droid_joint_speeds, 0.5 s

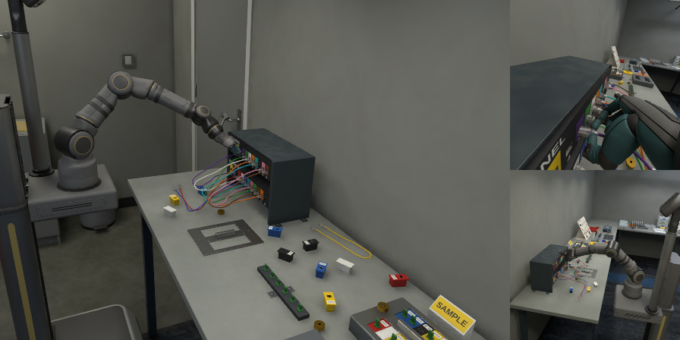R joints 153 -41 137 87 152 -31 -54, 633 -144 189, 60 -6 -80, -5 -100 3, 1, tips 12 29 91, 16 47 93, 6 38 53. Torso joints 586. Base. Camera -11 -1476 706, 44 82 -36, 89 -45 5

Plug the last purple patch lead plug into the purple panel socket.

[0.00, 0.00, 0.00, 0.00, 0.00, 0.00, 0.00, 1.00, 0.000, 0.000, 0.000, 0.000, 0.000, 0.000, 0.000, 0.000, 0.000, 0.000, 0.000, 0.000, 0.000]
